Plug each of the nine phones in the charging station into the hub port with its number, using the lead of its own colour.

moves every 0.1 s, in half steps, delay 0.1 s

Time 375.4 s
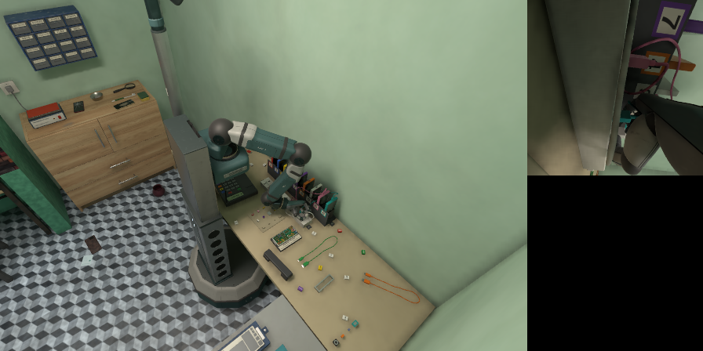C546 R563800464559553439580472553001t512536606i519558609m507546562e542694472

R500500502498500504500t506498501i500502498m500499507
R498500500499500508500t505493501i498507499m500498509
R498500502499498514500t506492501i497508499m499499508
R498498502498498520500t505493501i497507500
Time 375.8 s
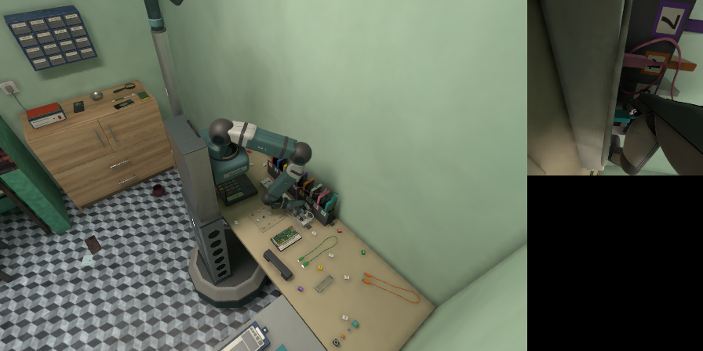C546 R563800464558554439580475554004t514533607i520561608m507544569e542693473

R498494502499498524500t505495501
R496488502499496528500i498503500m500501502
R494482505497496526500t503498500m500500501
R494476505496496523500t500501500i499501500
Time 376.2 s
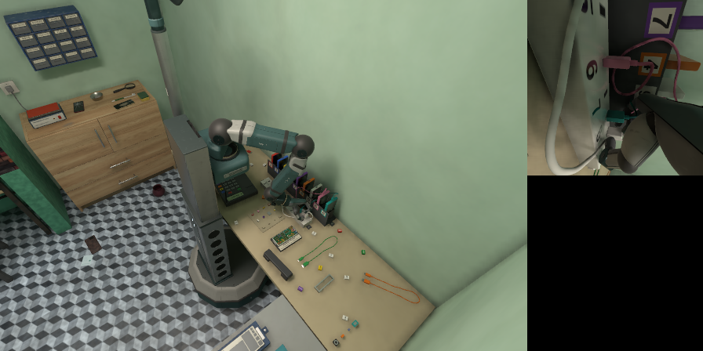C546 R562799465549563440582489556014t519526607i517567608m506543574e544682473

R494478503499498514500t498502499m500500499
R496482500501500508500m500500499
R498488500i499500500
Rt499501500i500498500
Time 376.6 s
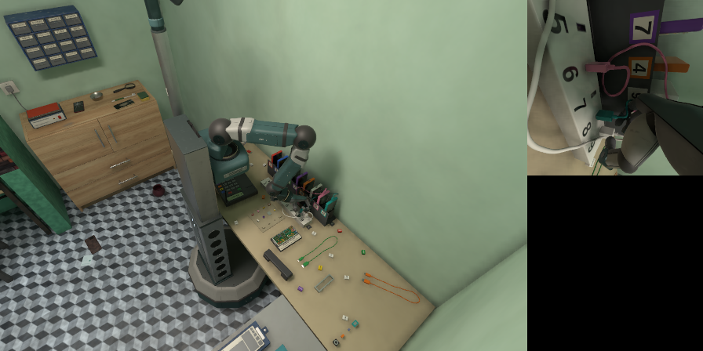C546 R560795466543568440582499558013t518527606i517568608m506543574e544672474

R498498500498500500500
hold
R500500500500500500500
hold
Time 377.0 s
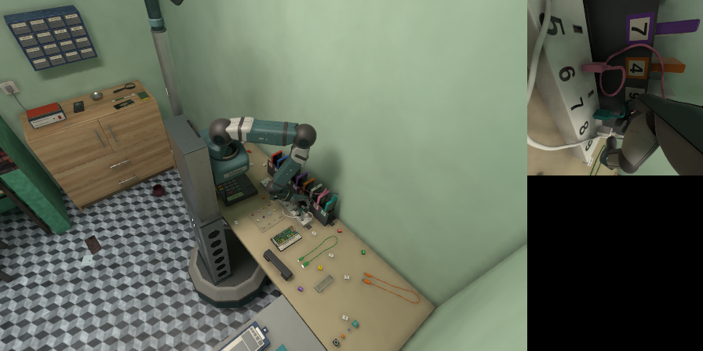C546 R560794466543568440581500558012t517528606i517566608m506543574e544671474

hold
R505498493500502500500
R513498487
R514498484500504500500
R513498487
